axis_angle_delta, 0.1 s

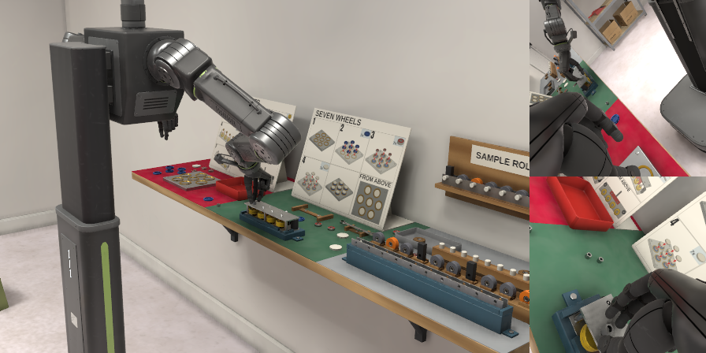R 346 -133 73, -1 -1 -100, 89 45 -1, 17, tips 13 24 104, 20 54 105, 5 53 105, -9 35 49, -19 34 45. L 313 357 180, 0 0 -100, 14 99 0, 18, tips 13 -18 104, 13 -61 106, 6 -37 62, -8 -34 55, -18 -33 50. Base. Camera -703 -1614 640, 57 78 -27, 81 -59 1

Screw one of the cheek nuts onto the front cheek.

right position: 0.0 0.0 0.6; rotation: 0.02 0.00 1.00 36.5; gripper: 1.9; thumb: -0.1 0.0 0.0; index: -0.1 0.1 0.0; middle: 0.1 0.2 0.0; ring: 0.0 0.0 0.3; little: 0.0 -0.1 0.2
left position: 0.0 0.0 0.0; rotation: 0.96 -0.26 0.06 0.2; gripper: 1.8; thumb: 0.0 0.0 0.0; index: 0.0 0.0 0.0; middle: 0.0 0.0 0.0; ring: 0.0 0.0 -0.1; little: 0.0 0.0 0.0
base: 0.0 0.0 0.0
